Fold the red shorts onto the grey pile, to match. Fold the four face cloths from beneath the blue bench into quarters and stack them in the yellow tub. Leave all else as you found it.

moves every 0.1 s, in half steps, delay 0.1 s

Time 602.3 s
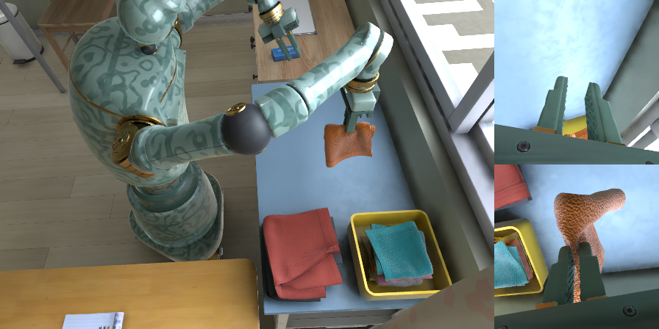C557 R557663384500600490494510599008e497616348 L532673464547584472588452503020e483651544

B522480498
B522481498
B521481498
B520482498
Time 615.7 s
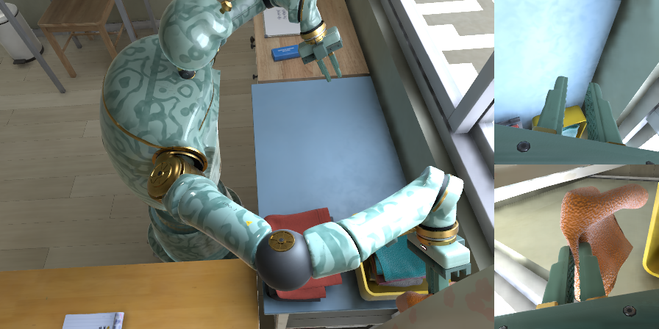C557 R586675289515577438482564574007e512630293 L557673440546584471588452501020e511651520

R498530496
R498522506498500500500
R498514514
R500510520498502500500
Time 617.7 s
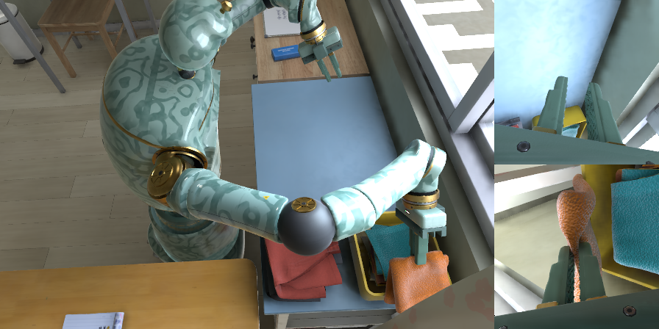C557 R585683310508576436491565576007e521628307 L557673440546584471588452501020e511651520

R498498524502504500500
R498498524502504500500
R498498522502504500500
R498500514502504500500
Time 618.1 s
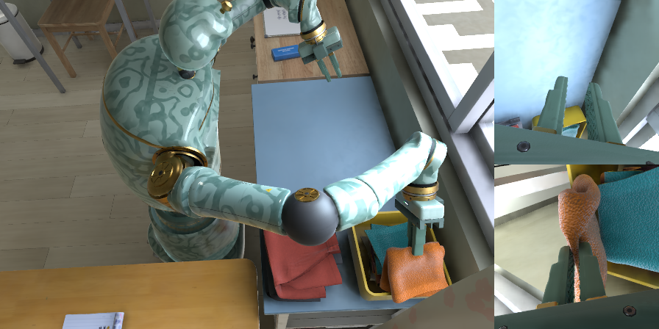C557 R585683315505577437493564577007e523627311 L557673440546584471588452501020e511651520

hold
hold
hold
hold
R498502512506502498500
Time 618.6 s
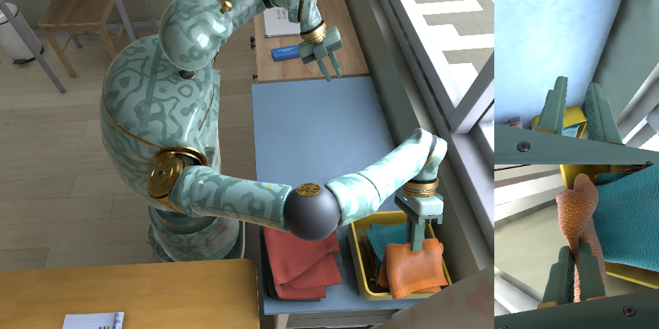C557 R585684317504578437494563577007e523627312 L557673440546584471588452501020e511651520

R498504524510502500500
R498506530510502500500
R498506530512502500500
R498512530516502500500
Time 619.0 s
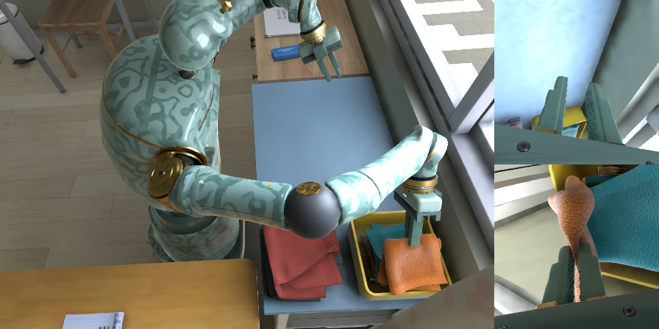C557 R585684321504581441495559581007e524627313 L557673440546584471588452501020e511651520

R498518528518502500500
R498522528520502500500
R498520526520502500500
R498518524520502500497
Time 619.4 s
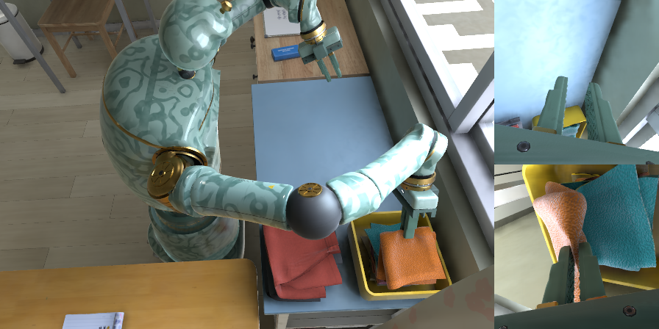C557 R584688327502587451496549587007e524628313 L557673440546584471588452501020e511651520

R498518520518500500500
R500518518518500500500
R498518516516500500500
R498516514516500500500
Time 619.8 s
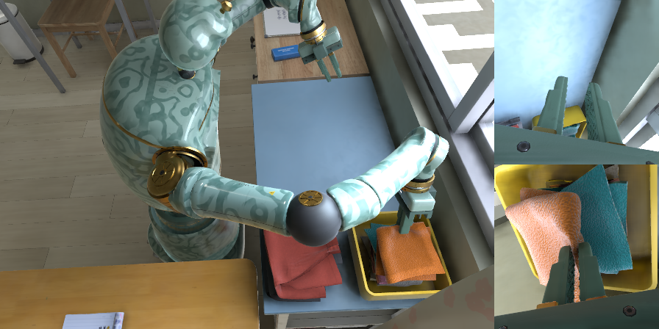C557 R584692331502593463496537593007e524631311 L557673440546584471588452501020e511651520

R498514512514500500500
R498512510512500500500
R498512508510500500500
R498508504508500500500
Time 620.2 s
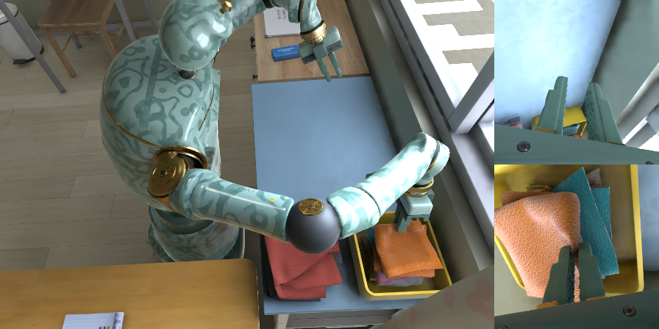C557 R584695334501596472496528596007e524633309 L557673440546584471588452501020e511651520

hold
hold
hold
hold
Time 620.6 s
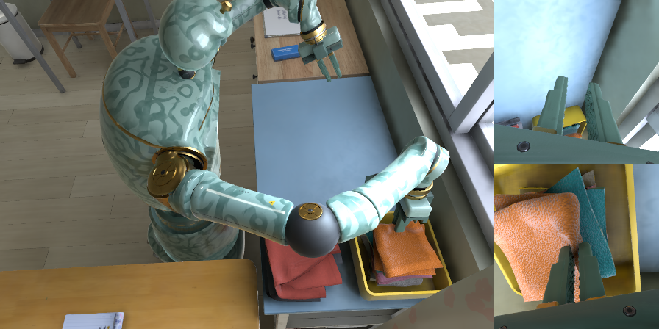C557 R584696334501597475496525597007e524634308 L557673440546584471588452501020e511651520

hold
hold
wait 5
R496496504
R492496506500502500500
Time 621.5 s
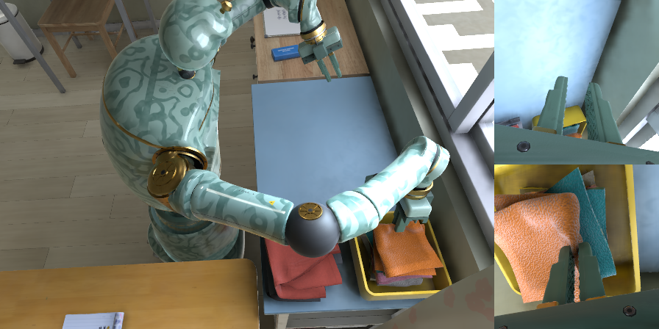C557 R584696334501597475496525597007e524634308 L557673440546584471588452501020e511651520

R488496506
R488496506500504500500
R490498504502504500500
R490502504
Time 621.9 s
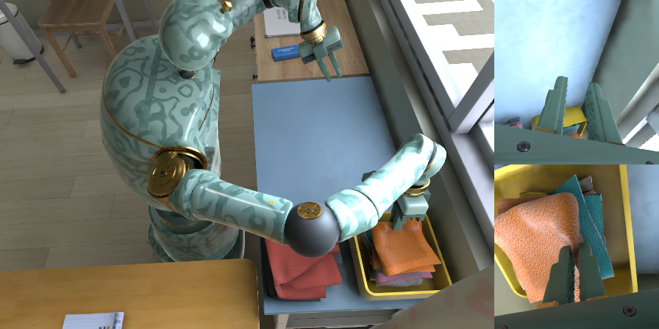C557 R582696336501597474498526597007e523633308 L557673440546584471588452501020e511651520

R490504504504502500500
R490504504504504500500
R494504504
R496504502504500500500
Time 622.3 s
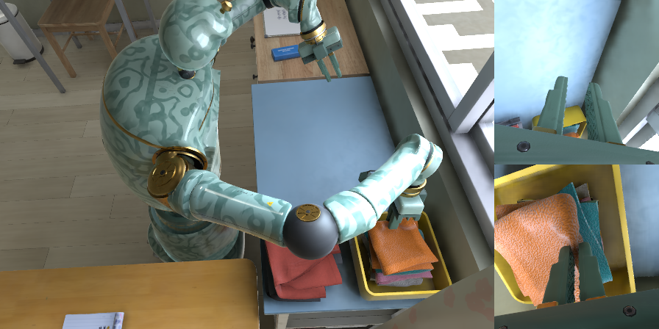C557 R580696336500597476500524597007e523633306 L557673440546584471588452501020e511651520

R498504500504500500500
hold
R498500500502500500500
hold
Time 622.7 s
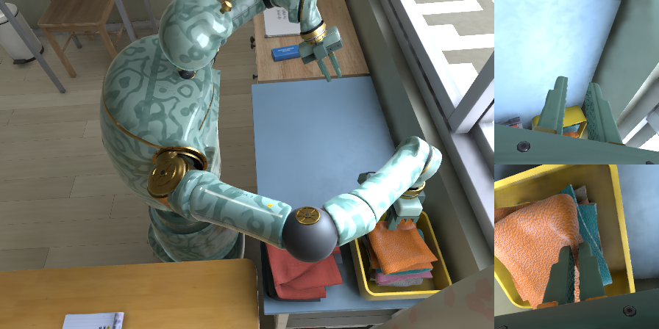C557 R580697336500597478500522597007e523634306 L557673440546584471588452501020e511651520

hold
hold
R498500500500500500519
hold
hold
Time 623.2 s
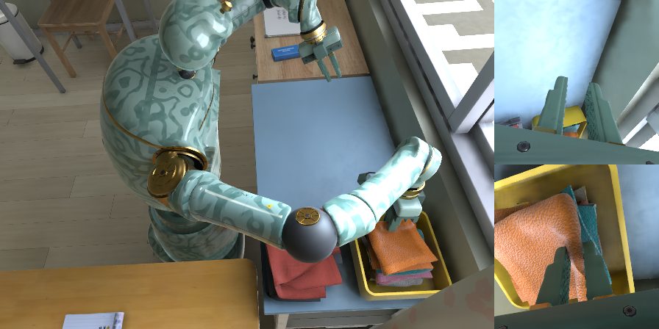C557 R580698337500598478500522598026e522634305 L557673440546584471588452501020e511651520

hold
R500496502
R500494504
R498486506
R498478506
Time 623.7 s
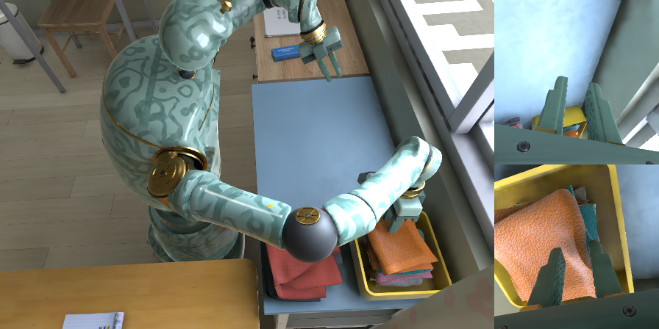C557 R580697337500598478500522598026e523634306 L557673440546584471588452501020e511651520

R498472506
R498472508
R498464504
R494452498502500500500
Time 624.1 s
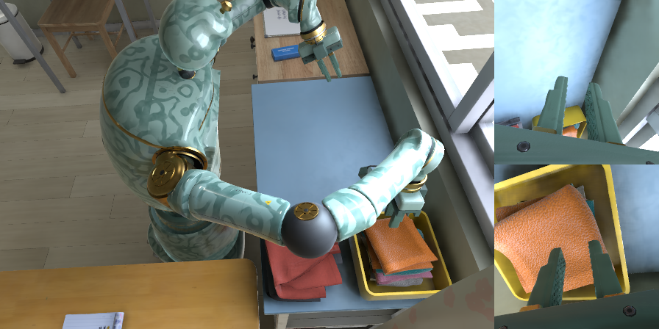C557 R580692338500598478500522598026e522631307 L557673440546584471588452501020e511651520

R492442494504500500500
R490440492504500500500
R490440492504500500500
R490440492504500500500
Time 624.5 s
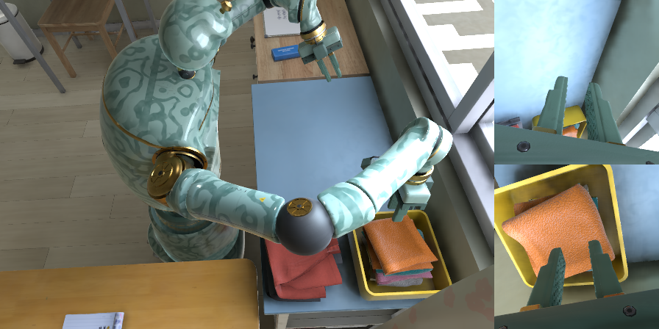C557 R579682337500598480500520598026e520626306 L557672440546584471588452501020e511651520

R492452492
hold
R498494500
hold
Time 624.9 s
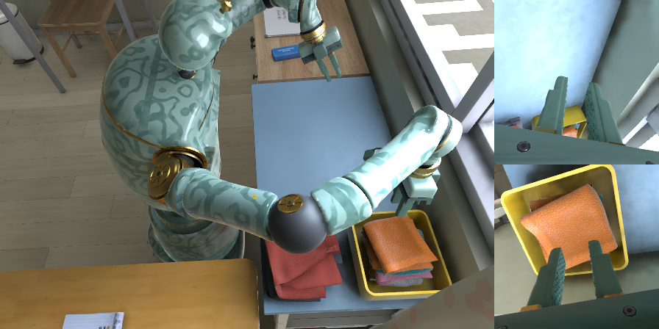C557 R577672336500598482500518598026e517622305 L557672440546584471588452501020e511651520

hold
R480494516502498494540 L488494508500500500540
R462490532502498488540 L476490516500500500540
R450484541502496484540 L470488522500500500540
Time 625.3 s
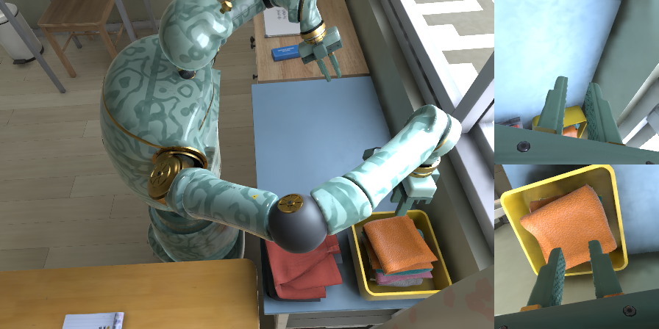C557 R576672337502598482499518598034e516621305 L557672441546584471588452501028e510651520

R450484541502496484516 L470488522500500500522
R454486541502496484500 L472490520
R454488539502496484500 L472490520
R452486541502494484500 L472490520
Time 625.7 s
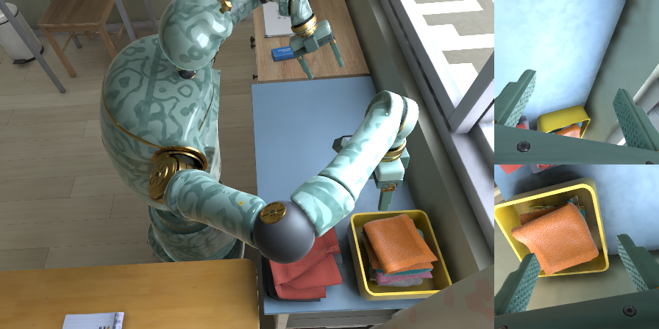C557 R566669346514598484499517599080e511618300 L551670445546584471588452502080e505650525

R452486541502496486500 L472490522
R452486541502496486500 L472490522
R452486541500496484500 L472490520
R452484541500494484500 L472488520
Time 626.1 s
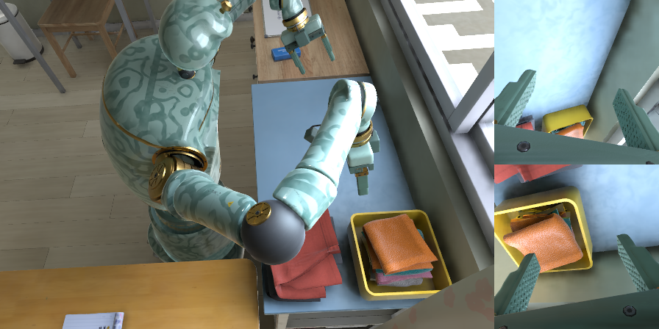C557 R556667354525596485497516599080e507614299 L545668449546584471588452502080e500649529

R456486538502496486500 L474488520
R472492524502498492500 L484494512
L494498504
hold
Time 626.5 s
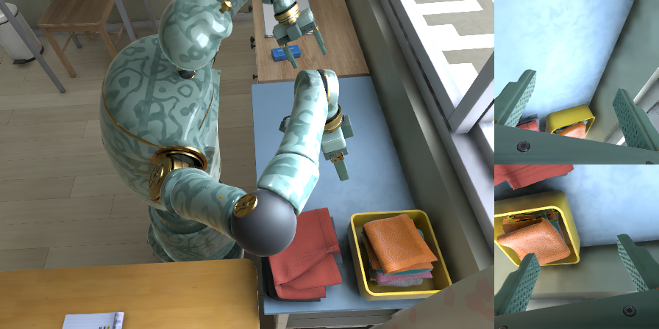C557 R548664361535593487496516599080e504609300 L540666453546584471588452502080e495648532

hold
R498498500
hold
hold
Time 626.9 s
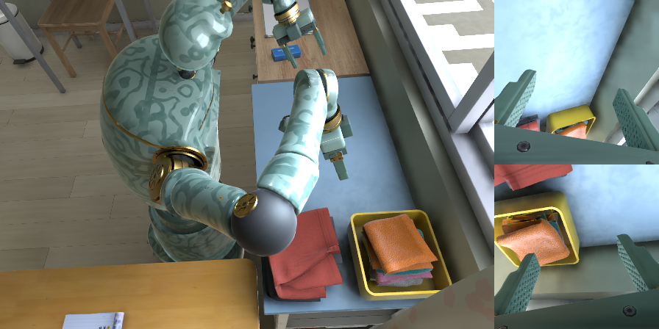C557 R548665361535593487496515599080e504609300 L540666453546584471588452502080e495648532

hold
hold
hold
hold
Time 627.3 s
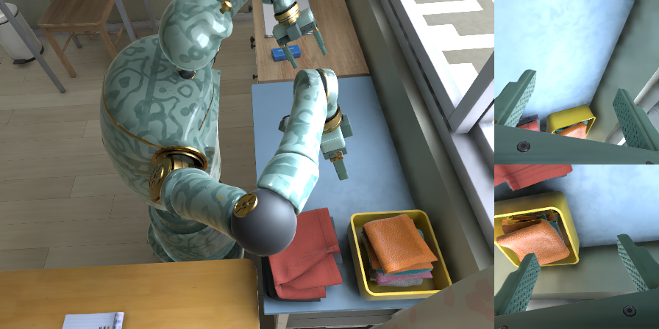C557 R548664361535593487496515599080e504609300 L540666453546584471588452502080e495648532

hold
hold
hold
hold
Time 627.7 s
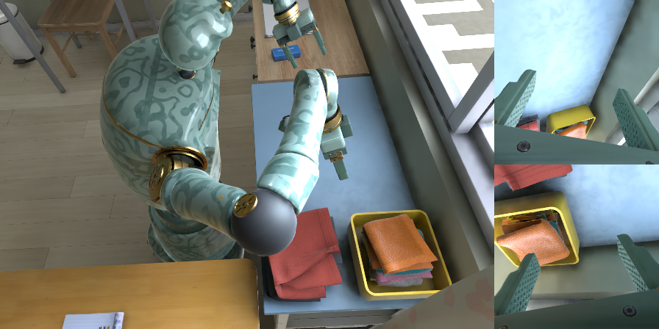C557 R548664361535593487496515599080e504609300 L540666453546584471588452502080e495648532

done
